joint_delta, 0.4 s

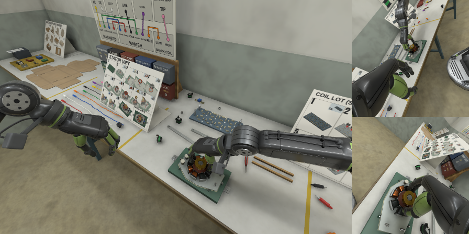R joints 83 42 -100 114 63 -44 26, 436 -51 870, 0 0 -100, 56 83 0, 50, tips 13 13 125, 24 78 126, 6 79 126, -10 41 58, -22 41 52. L joints 84 81 -75 123 111 -66 -30, 360 249 1005, -1 1 -100, -36 93 1, 33, tips 15 -23 124, 24 -70 125, 6 -71 125, -10 -40 66, -22 -39 59. Torso joints 404. Base. Head 6 41. Camera 106 9 1381, 75 7 -66, 10 -100 0

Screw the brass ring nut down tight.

R515501487474601539350501t501500500i499502500m500501499r500499506l501498505 L500500500500500500500499t500500500m500499500r500500499l500500499 B500500500 E501500
